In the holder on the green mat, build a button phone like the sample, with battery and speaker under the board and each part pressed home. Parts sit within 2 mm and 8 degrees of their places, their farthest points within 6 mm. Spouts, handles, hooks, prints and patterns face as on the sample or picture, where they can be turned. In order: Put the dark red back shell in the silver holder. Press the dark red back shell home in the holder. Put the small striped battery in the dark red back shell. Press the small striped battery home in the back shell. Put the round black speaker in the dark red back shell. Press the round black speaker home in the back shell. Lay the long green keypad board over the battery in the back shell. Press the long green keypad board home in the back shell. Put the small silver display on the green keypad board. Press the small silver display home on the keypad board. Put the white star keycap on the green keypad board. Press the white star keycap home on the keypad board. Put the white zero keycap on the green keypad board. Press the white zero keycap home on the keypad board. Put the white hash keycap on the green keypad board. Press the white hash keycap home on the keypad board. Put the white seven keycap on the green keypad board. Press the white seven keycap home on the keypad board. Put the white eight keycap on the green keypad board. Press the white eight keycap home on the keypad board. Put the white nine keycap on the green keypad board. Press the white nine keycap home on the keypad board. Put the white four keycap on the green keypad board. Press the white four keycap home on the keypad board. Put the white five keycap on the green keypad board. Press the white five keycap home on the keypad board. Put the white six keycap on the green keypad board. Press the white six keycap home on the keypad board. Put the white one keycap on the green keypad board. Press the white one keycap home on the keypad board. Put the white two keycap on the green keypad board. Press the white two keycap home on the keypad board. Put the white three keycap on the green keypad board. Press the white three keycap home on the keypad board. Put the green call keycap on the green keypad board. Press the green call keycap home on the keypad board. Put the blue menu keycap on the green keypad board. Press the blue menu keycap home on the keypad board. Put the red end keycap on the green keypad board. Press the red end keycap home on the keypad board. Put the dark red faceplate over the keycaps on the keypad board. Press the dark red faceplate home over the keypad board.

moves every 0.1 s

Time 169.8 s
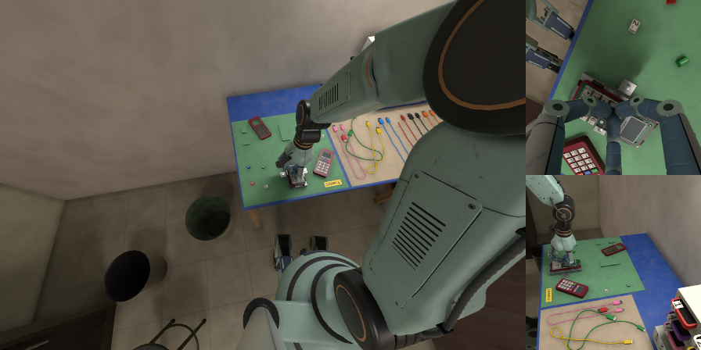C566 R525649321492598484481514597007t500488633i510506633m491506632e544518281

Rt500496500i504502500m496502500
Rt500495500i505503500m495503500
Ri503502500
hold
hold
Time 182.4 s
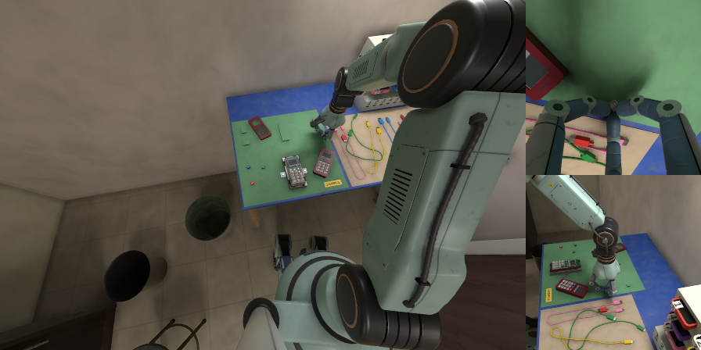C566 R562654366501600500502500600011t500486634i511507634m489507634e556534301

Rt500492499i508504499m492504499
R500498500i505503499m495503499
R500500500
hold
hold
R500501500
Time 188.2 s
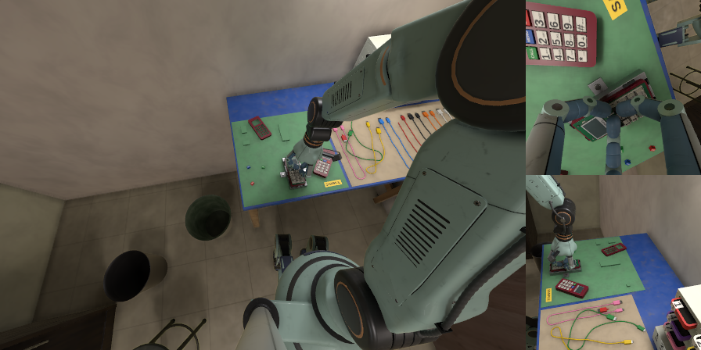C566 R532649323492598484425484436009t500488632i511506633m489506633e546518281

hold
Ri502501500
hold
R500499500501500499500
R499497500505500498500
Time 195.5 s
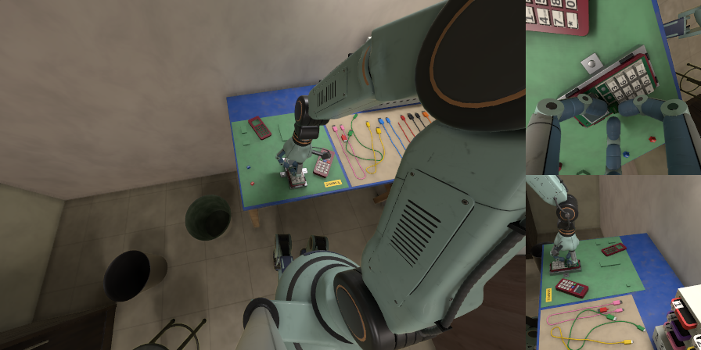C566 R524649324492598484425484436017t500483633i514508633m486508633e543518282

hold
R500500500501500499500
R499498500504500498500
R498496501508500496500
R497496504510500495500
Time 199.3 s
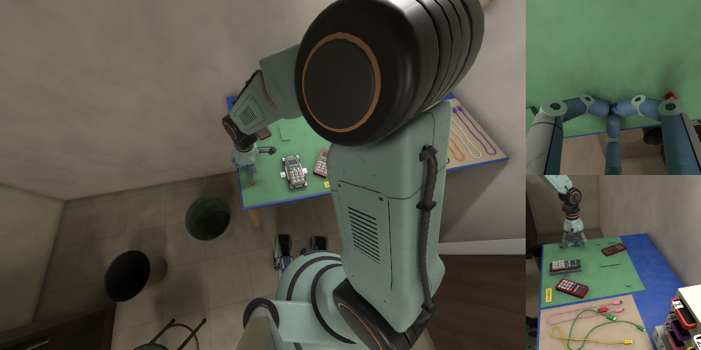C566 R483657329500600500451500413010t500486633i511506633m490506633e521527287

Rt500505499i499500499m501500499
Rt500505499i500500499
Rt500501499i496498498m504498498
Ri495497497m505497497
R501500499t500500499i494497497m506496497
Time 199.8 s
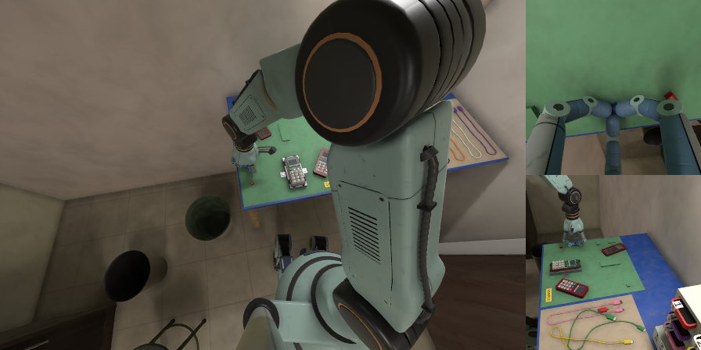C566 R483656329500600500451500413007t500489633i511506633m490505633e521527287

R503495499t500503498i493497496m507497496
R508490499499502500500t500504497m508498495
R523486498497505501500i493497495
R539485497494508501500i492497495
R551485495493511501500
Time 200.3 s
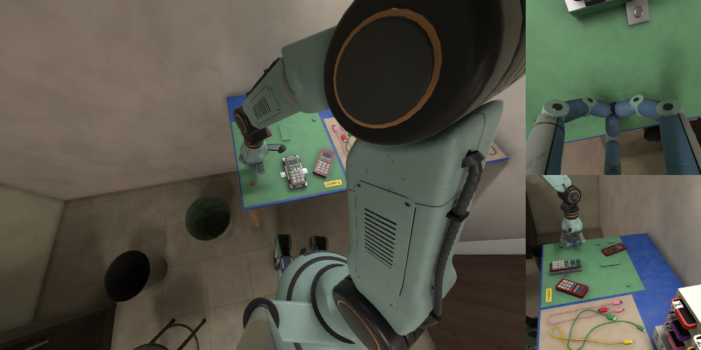C566 R491652328499600497447497415007t500488633i511505633m491504633e529523285

R556486495492512502500m509497495
R557487494492512502500
R554489494492511502500
R546495495493510502500
R536501497494509502500
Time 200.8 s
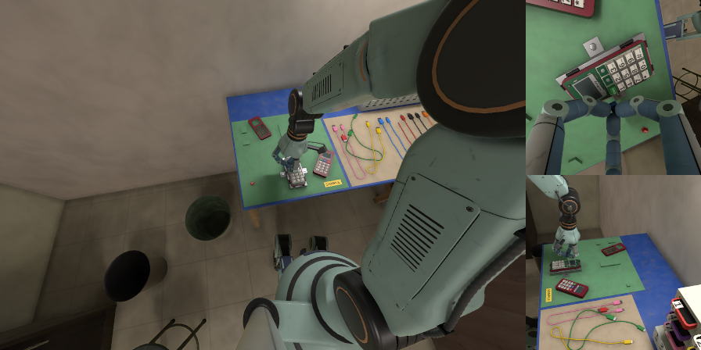C566 R522645325492598482429482432006t500488633i510506633m492505634e543518281

R521506498496506501500
R508509499
R501507500499501499500
hold
hold
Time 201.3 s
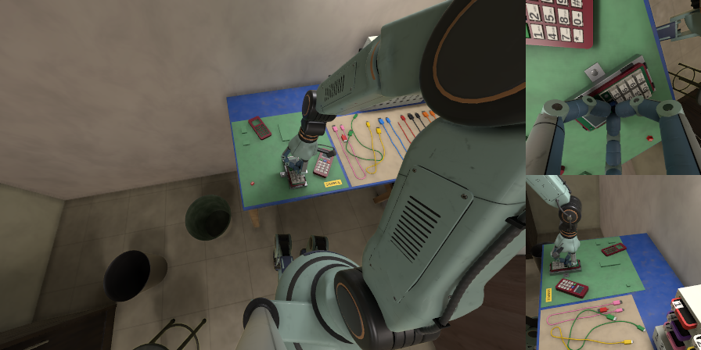C566 R527648324490597479425479437006t500488633i510506633m492505634e545519284

hold
R500503500
R499505500i493496495m507495494
R500504502
R501501503501500500500
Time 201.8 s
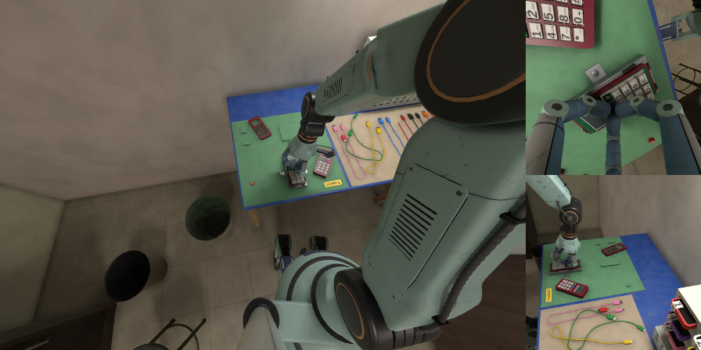C566 R527649324490597479425479437006t500488633i510506633m492505634e545520285

R501500502503500499500
R500500500505500497500
R500500500504500498500
hold
hold
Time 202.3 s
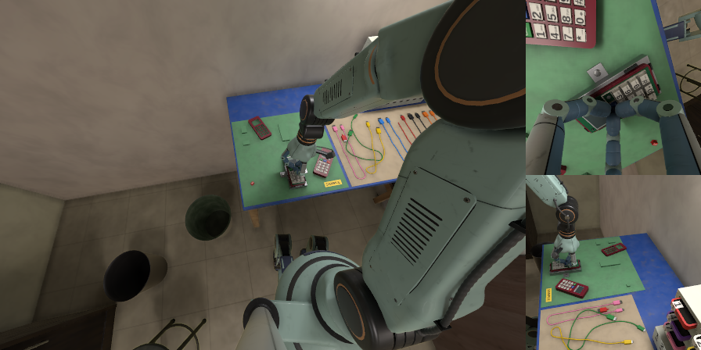C566 R527649325492598484425484436006t500488633i510506633m491505634e545519283

hold
hold
Rt500502499i497498498m504497497
R501500501t500500499i499500500m501500500
Rt500498500i502501500m498501500
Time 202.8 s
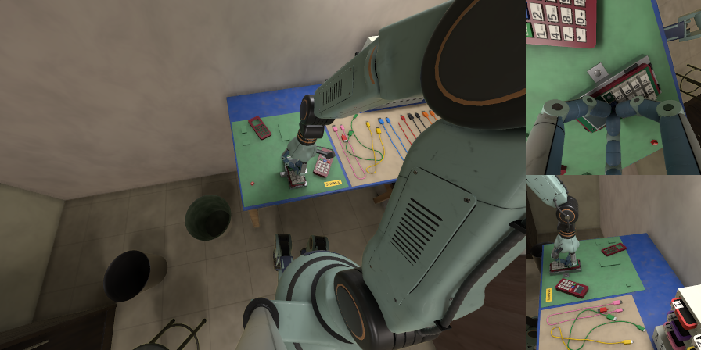C566 R528649325492598484425484436007t500488632i510506633m491505634e545519283

Rt500495500i504502500m496502500
Ri505503499m492504499
Ri503502500m495503499
hold
hold
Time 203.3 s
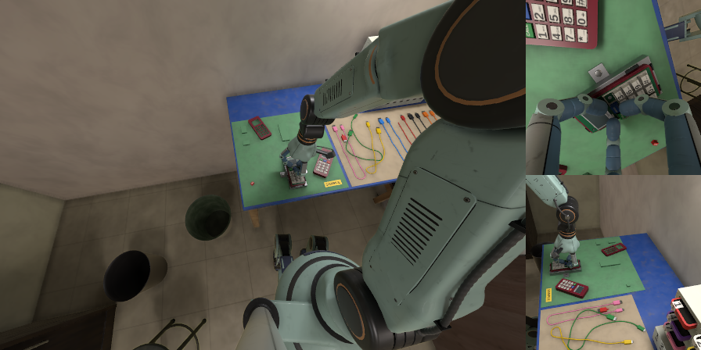C566 R528649325492598484425484436018t500483633i514509633m485509633e545519283

R499499500503500499500
R499496500507500497500
R498496502509500495500
R496498505510500494500
R496501507508500496500
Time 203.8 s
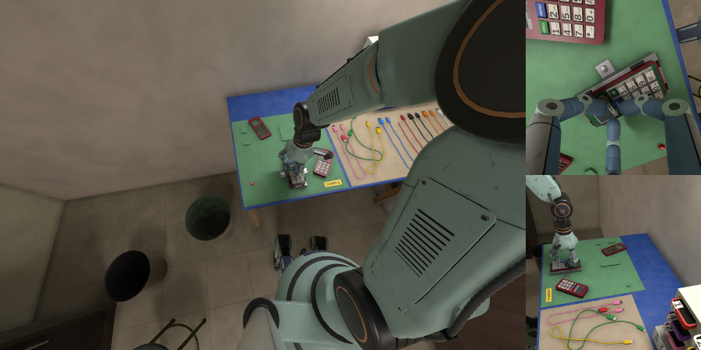C566 R527648326499600496425497434018t500483633i514509633m485509633e544516278

R498503505504500498500
R500507502
R500510501
R500510500i501500501
R500508501
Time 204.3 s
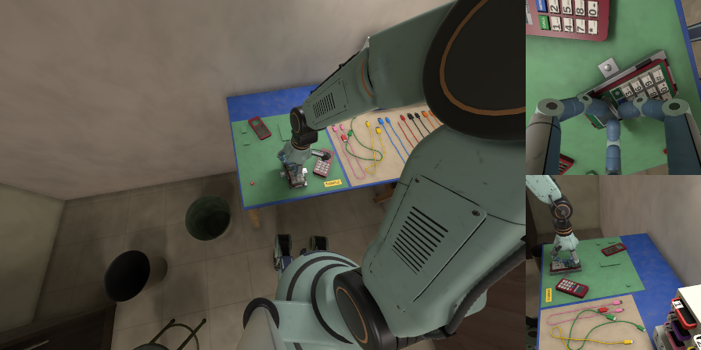C566 R526651328500600500424500434016t500483632i512507629m485509632e542517280

Ri503501505
Ri504502506m500500501
Ri505502507
Ri506503508m500499501
R501505500t500496501i511506508m497501501
R501497500i512507508m496501501
R499490500t500496501i513507509
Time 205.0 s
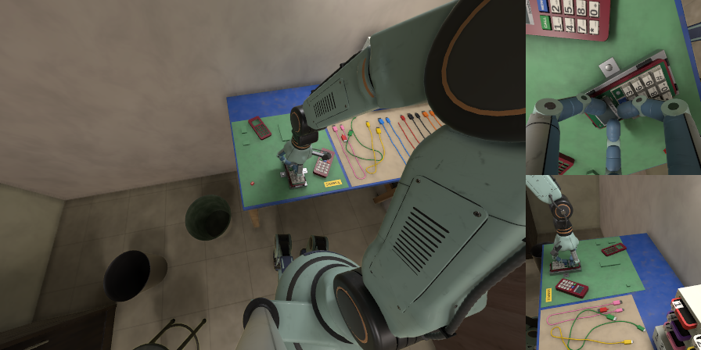C566 R526650328500600500424500434021t500481633i515508631m484509633e543516279

R495488497500501500500t500499500i511506506
R486490494500504500500i502501500m500501500
R469497487500510500500t500501500i496498497m501500500
R454504481500514500500i494497496
R444508476500517500500
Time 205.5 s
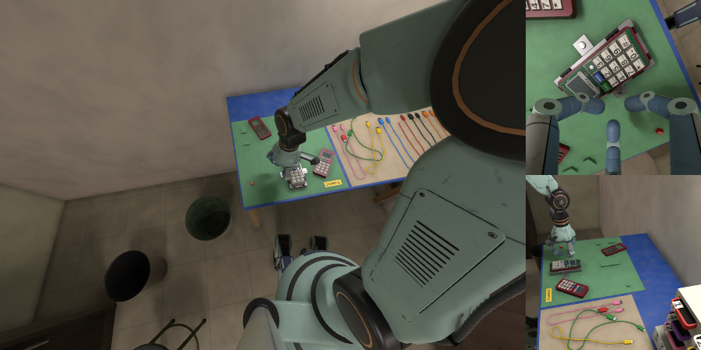C566 R517646324501600500418501443027t500480633i521512635m482510633e539515276

R442511475500518501500
R450511478500516501500
R459510482499513501500
R474509489499508501500
R487508494500504501500
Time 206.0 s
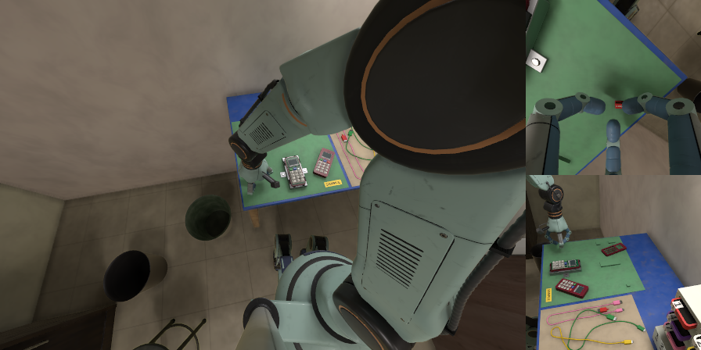C566 R490652312501600500405501468024t500480633i518510633m483510633e527519277

R495505498
hold
hold
R500501500i499499500m501499500
R500504500t500504500i495497500m505497500
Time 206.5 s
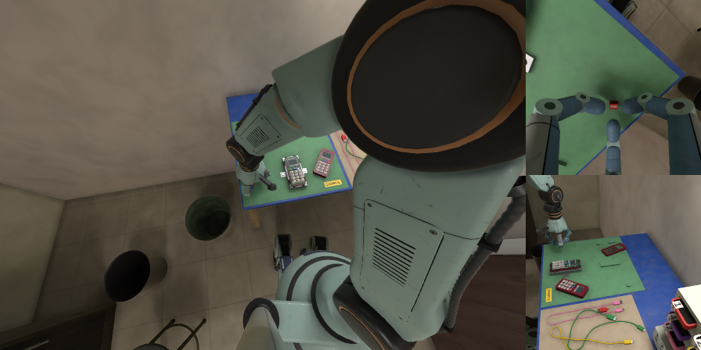C566 R488654311500600500405500469024t500480633i518510633m483510633e526519278

R500508500
R500508500t500505500i495497500m505497500
R500505500t500504500i495497500m505497500
Rt500504500i495497500m505497500
Rt500505500i495497500m505497500
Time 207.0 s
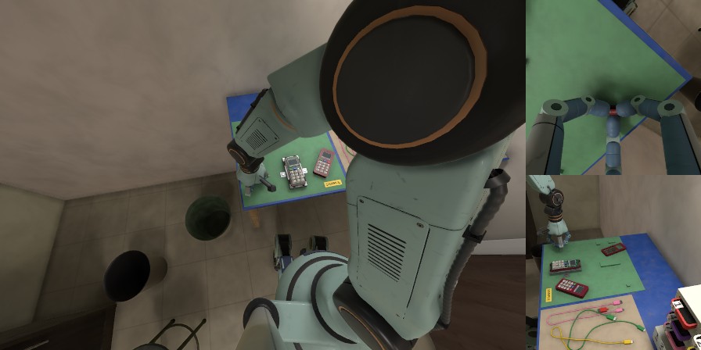C566 R488656311500600500405500469010t500486633i511506633m490506633e524521280

R500500500t500502499i497498499m501500499
Ri496498497m504498497
Rt500501498
hold
R501500500500501500500t500503498i496498497m505498497
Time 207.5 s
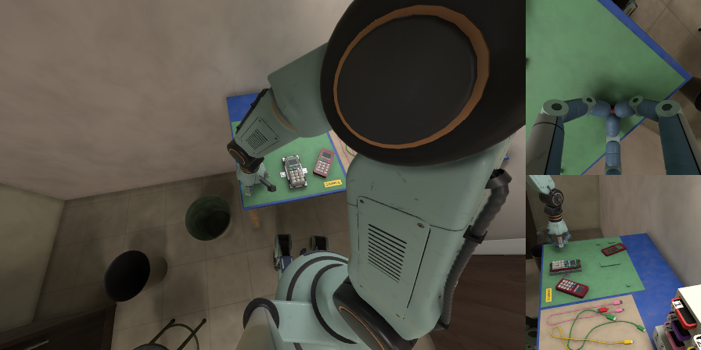C566 R488656311500600500405500469007t500487633i510505633m491505633e524521280

R502495500500505500500t500504497i494497495m507497495
R504490501500511500500t500505497m507496495
R510489503501524500500
R516491505502537500500
R519493506503545499500
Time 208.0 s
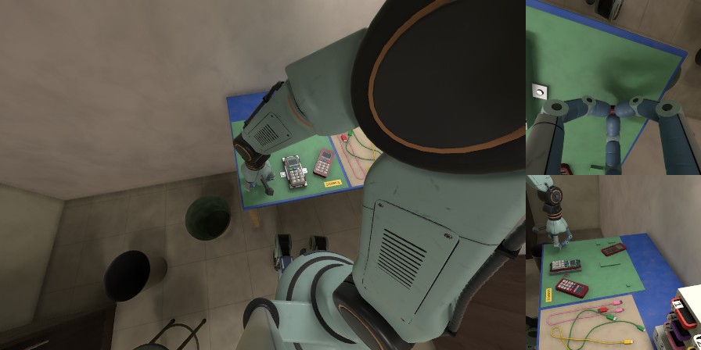C566 R494652313501600502401500512007t500487633i510505633m491505633e528518277

R520494507503549498500
R521495506503550498500
R520496506502550498500
R520495507502551497500
R520495508501551497500
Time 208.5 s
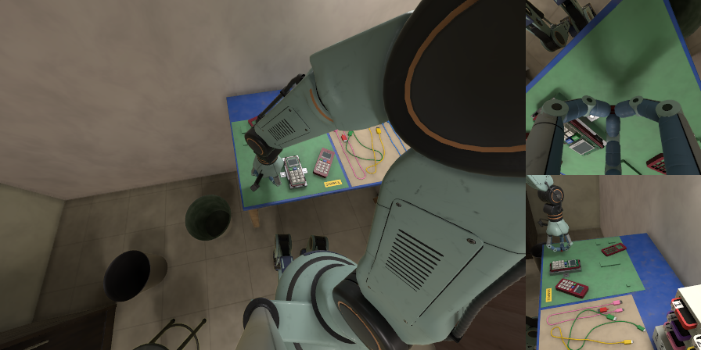C566 R505649317508600503452501588007t500487633i510505633m491505633e533516275

R520495507501551497500
R521496507500550496500
R521495507500550496500
R521495507499550497500
R521495507499550497500
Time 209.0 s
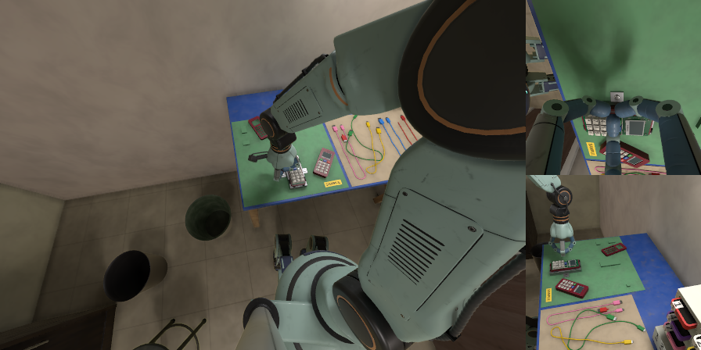C566 R516646320512599492544502590007t500487633i510505633m491505633e536516277

R521495508498550497500
R521496507497550498500
R521496507497549499500
R521496507497550499500
R520498507497549499500
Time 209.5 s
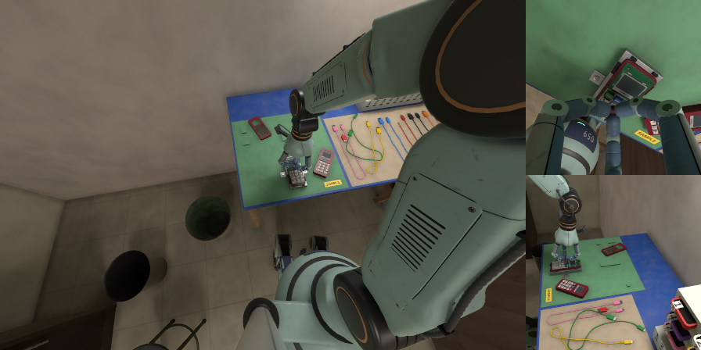C566 R528644324501598479599503517007t500487633i510505633m491505633e543517281

R515503505498542499500
R510508503498534500500
R505509501499524500500
R502509500499515500500
R500505500500507500500
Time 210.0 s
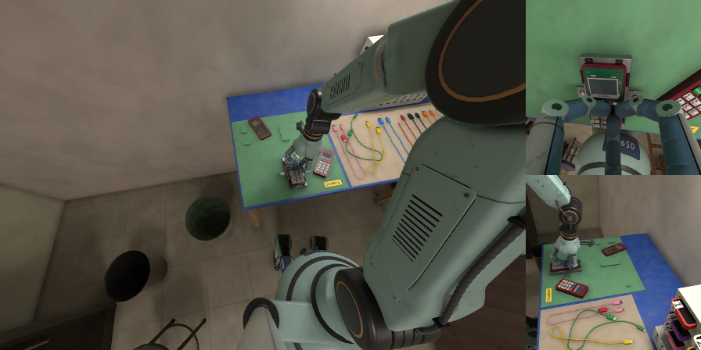C566 R531648325491597479595502469007t500487633i510505633m491505633e546519284

hold
hold
hold
R501503499
R501505499
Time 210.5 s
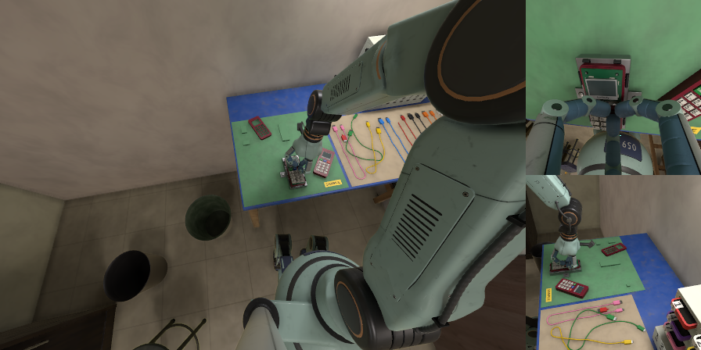C566 R531649325490597479594502467007t500487633i510505633m491505633e546519284

R502504501
R502501503
R501500502503500499500
R500501500505500498500
R500500500504500498500
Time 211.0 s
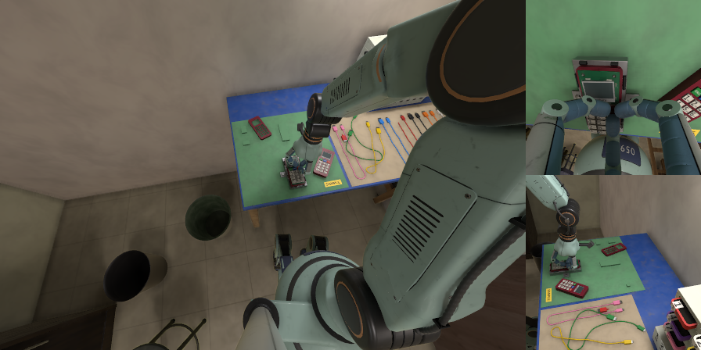C566 R532649325492598484594502467007t500487633i509505632m490505633e546519284

hold
hold
hold
Rt500502498i501500501m503498497
Rt500499501i503502503m499500501
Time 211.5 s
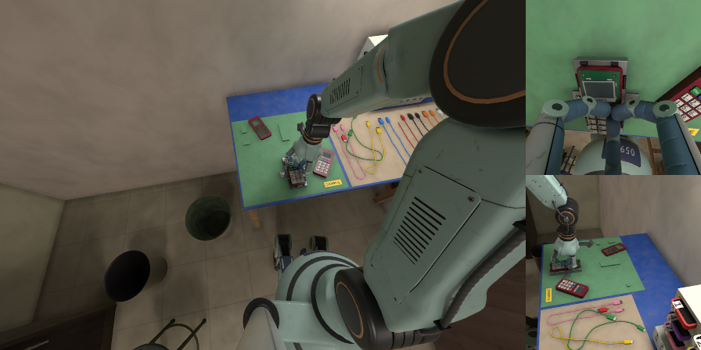C566 R532649325492598484594502467003t500488632i506503630m492505632e546518283

Rt500497501i505504503m497501501
Rt500495500i507505502m495503501
Rt500495500i506504501m495503500
Rt500498500i505502500m496503500
hold
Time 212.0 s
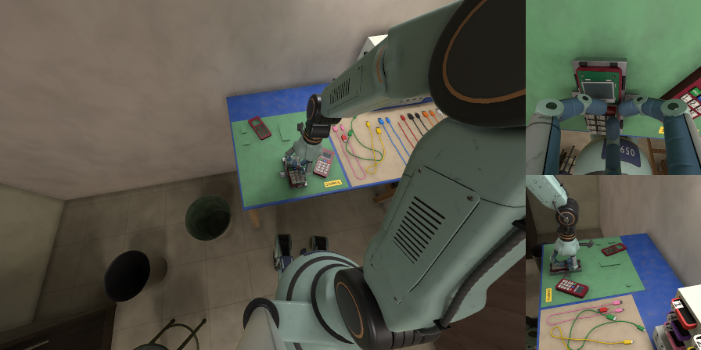C566 R532649325492598484594502467017t500483633i514508632m486508633e546518283

Rm499501500
R499499500502500499500
R499496500507500497500
R497495502510500495500
R495497506510500494500t500500499
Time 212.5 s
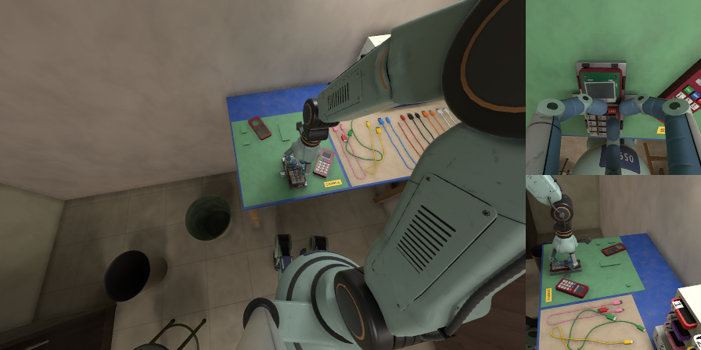C566 R531648326496600493595501468018t500483633i515508632m485508633e546516279

R494501507508500496500
R497504505
R500507502
R501511501
R500510500
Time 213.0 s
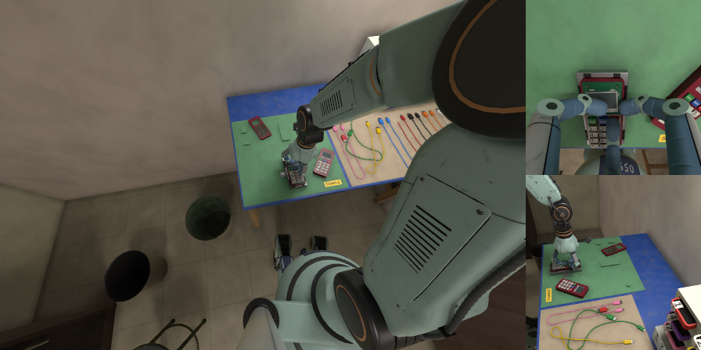C566 R530651328500600500595500468016t500483632i515508632m488507628e544517280

hold
Rt500500501m496503505
Rm495503507
Rt500499502m494504508
Rm493504509
R500502501m492505509
R500494501m491505510
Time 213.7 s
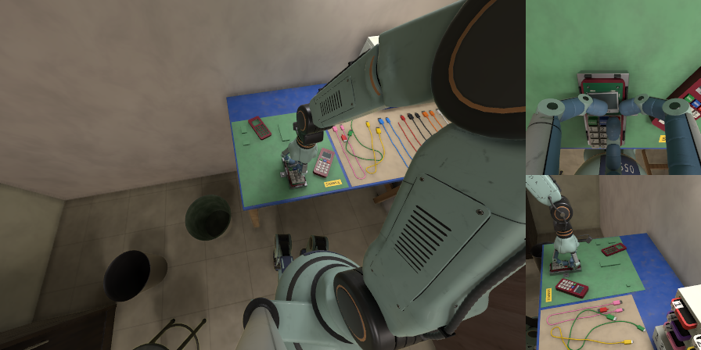C566 R530650329500600500595500468015t500483633i515508632m489507630e544517280

R500488500m490506509
R501486499
R501487499m500500499
R500489500t500500499m504497495
R500492501m505497495
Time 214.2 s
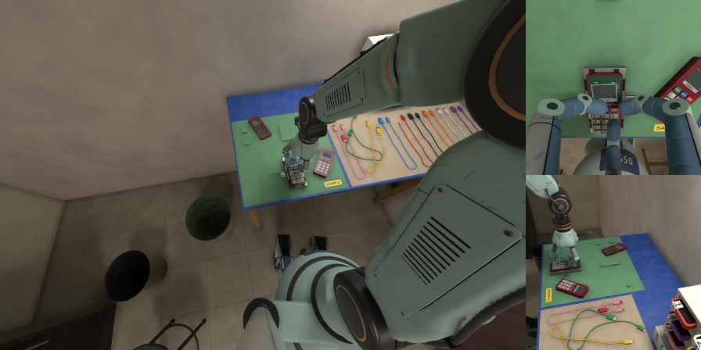C566 R530643328500600500595500468020t500483633i515508632m483510635e545514275

R500496500
hold
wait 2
Rt500498503i502502503m498501502
Rt500485511i514509512m487508511
Rt500465516i534520517m466520516
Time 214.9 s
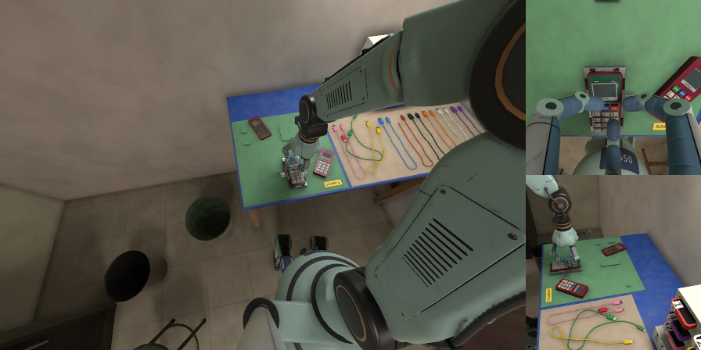C566 R530643328500600500595500468037t500473640i523513641m477513641e545513274

Rt500447511i548527511m453527511
Rt500456504i541524502m458524502
Rt500472498
Rt500487497i510506497m490506497
hold
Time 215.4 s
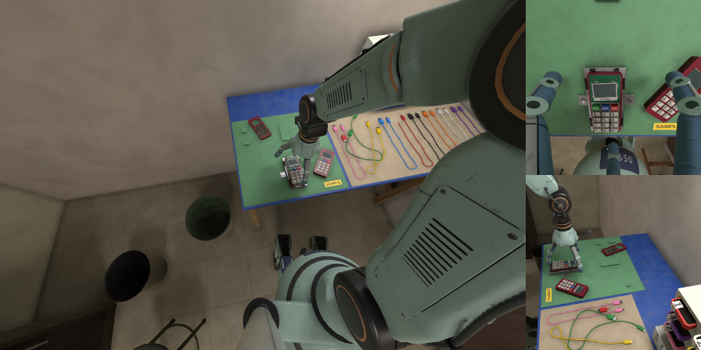C566 R530643328500600500595500468142t500419647i570541647m430541647e545513274

hold
R499496501t500512500i490494500m510494500
R498493504500498500500t500514500
R492494512500494500500t500511499i491495499m509495499
R486497521500490500500t500507499i492495499m509495499
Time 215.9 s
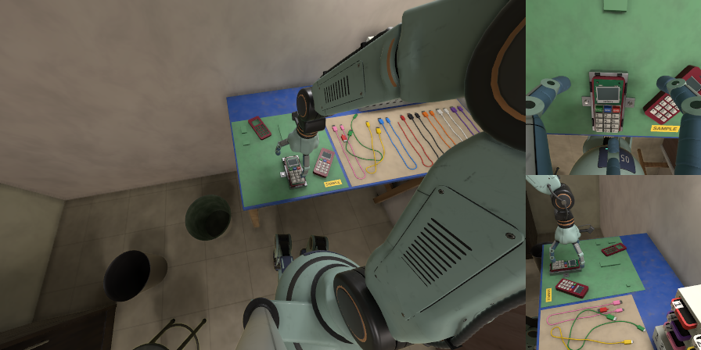C566 R528641331500600500596500472122t500431647i560535647m440535647e545514274

R480501530500486500500t500505500i491495500m510494500
R477504535500482500500t500505500i490494500m511494500
R476506537500481500500t500505500i490494500m511494500
R474506538501481500500t500507500i491495500m504497500
R475506538501481500500t500508500i496498500m504497500
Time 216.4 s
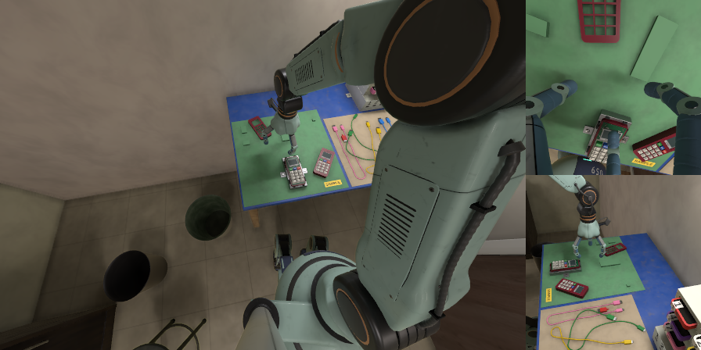C566 R515643351501600500600499507093t500442646i545526647m454527646e538523288

R475506538500481500500t500509500i497498500m503498500
R475506538500481500500t500499500i497498500m504498500
R475506537501482501500t500506500i485491498m514492498
R477506535501483501500t500503500i499500500m501500500
R480505531501484500500t500504500i503502500
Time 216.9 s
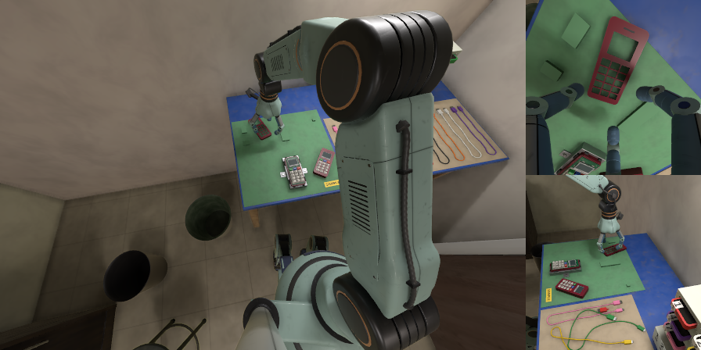C566 R502646371501600499592500540076t500450646i538522646m462522646e530537301

R484505525501487500500t500501500
R487506519501491501500
R492506511500495501500
R497505505500497500500
R499503502
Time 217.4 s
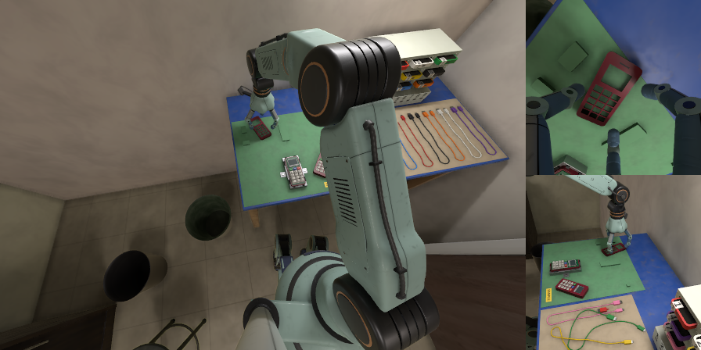C566 R497649378500600500586500552082t500450646i542525646m458525646e527546307

hold
hold
R500505500
R500510500
R500510500
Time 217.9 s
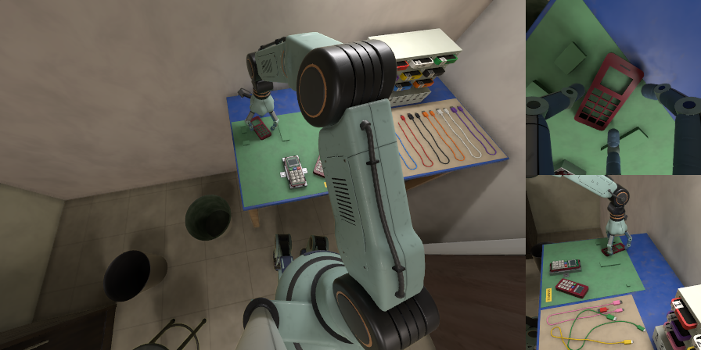C566 R497652378500600500586500552082t500450646i542525646m458525646e526547308

R500506500
hold
R501501500
hold
hold
Rt500506500i495497500m505497500
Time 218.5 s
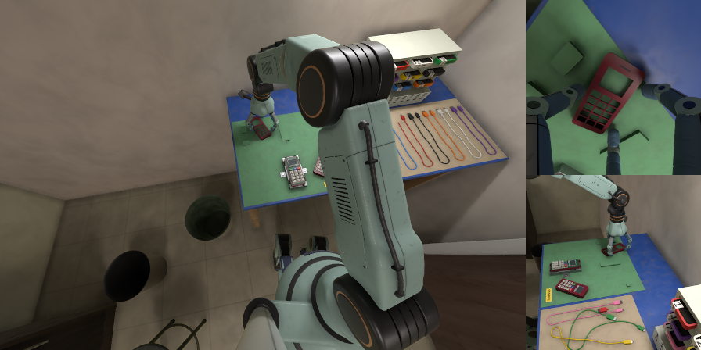C566 R497653379500600500586500552082t500450646i542525646m458525646e526548308

Rt500512500i490494500m510494500
Rt500512500i490494500m510494500
Rt500508500
Rt500504499i495497499m505497499
Rt500507498i492494498m508494498
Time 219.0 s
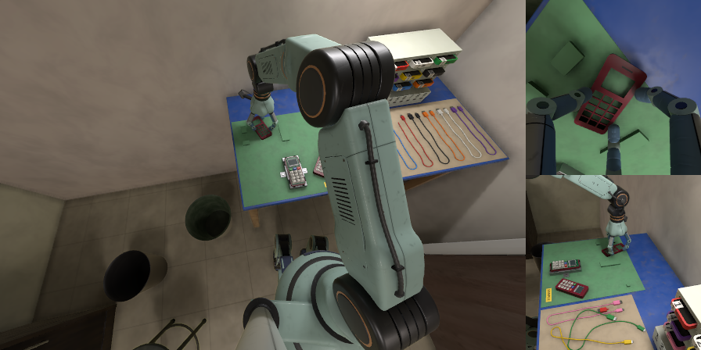C566 R497653379500600500586500552063t500461647i534520647m466520647e526548308

Rt500507498i491494497m509494497
Rt500508498i490494497m510494497
Rt500509498i492494498m508494498
hold
Ri497494499m503494499
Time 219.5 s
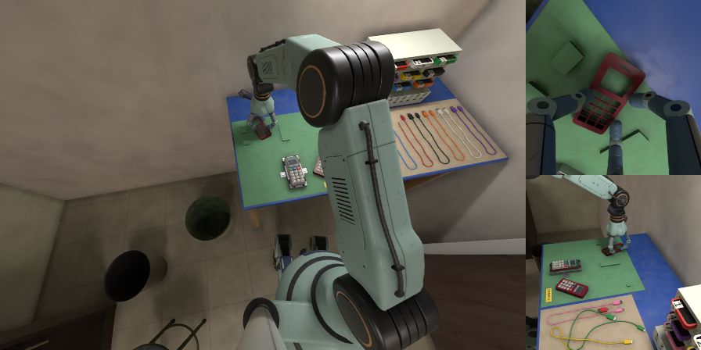C566 R497653379500600500586500552048t500462646i523518645m477518645e526548308

R500500499
R502495496500501500500
R505489491500502500500
R514486477501504500500
R524487462500506500500
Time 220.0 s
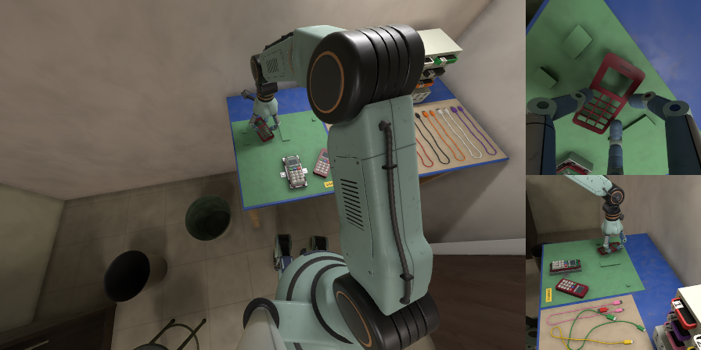C566 R500649373500600500587500549048t500462646i523518645m477518645e529541304

R530487451500508500500
R533489447500509500500
R534489445499510500500
R534489445499510499500
R534490446499509499500
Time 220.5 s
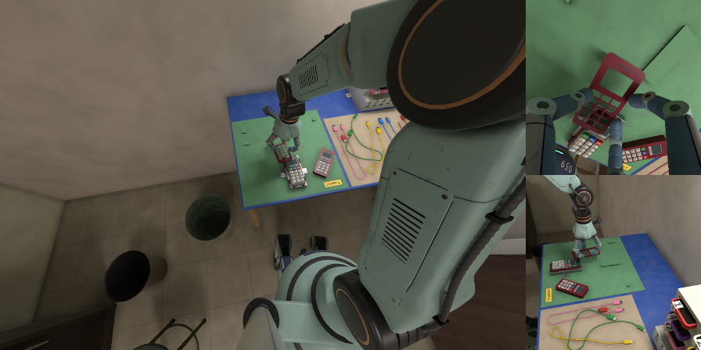C566 R517643346500600501594500534048t500462646i523518645m477518645e539521285

R532491448499509500500
R527496455499508500500
R522501465499507499500
R514506479499505499500
R505510492499503500500
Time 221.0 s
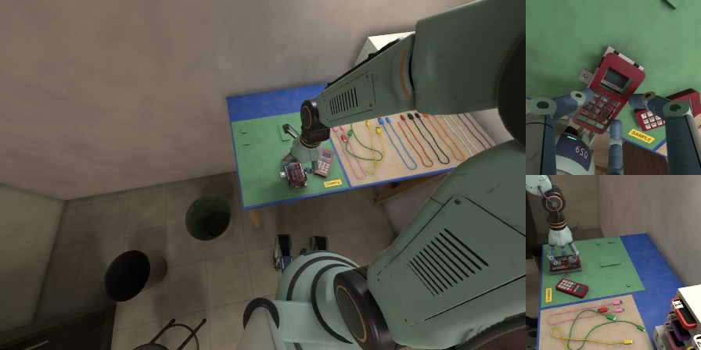C566 R531642324500600501598500521048t500462646i523518645m477518645e546512270

R501508498
hold
hold
R501502501500500501500
R501505502500500502500
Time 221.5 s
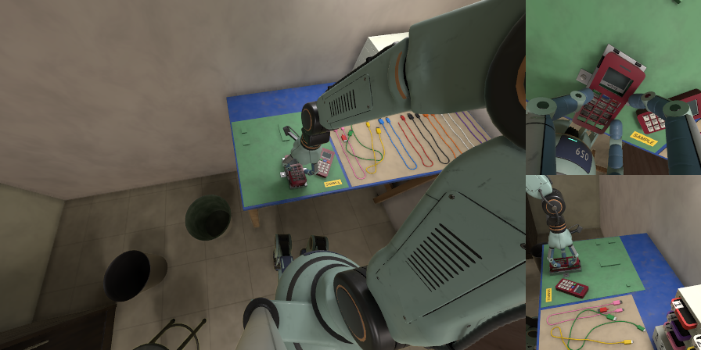C566 R531644324499600500598501519048t500462646i523518645m477518645e546512272

R501506501
R500505500
R500504500
R500503500
R500502500
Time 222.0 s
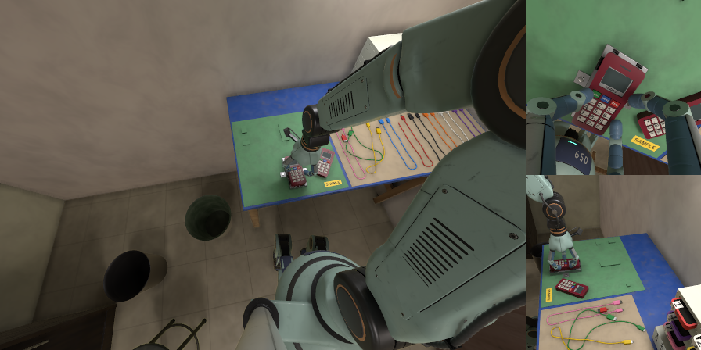C566 R531647324498600500598502519048t500462646i523518645m477518645e546513274

hold
hold
hold
Rt500509498i498495499m502495499
Rt500505499i502498500m498498500
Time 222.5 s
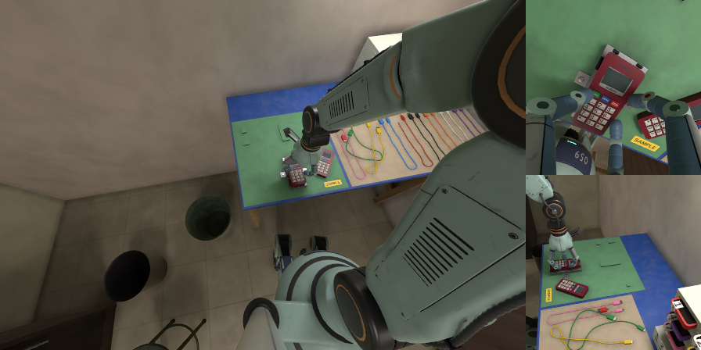C566 R531647324498600500598502519048t500462646i523518645m477518645e546513274

R500502500t500497500i511503501m489503501
Rt500490501i517506502m482506502
R500501500t500489501i517506502m482506502
Rt500489501m489504501
Rt500490500m496502500
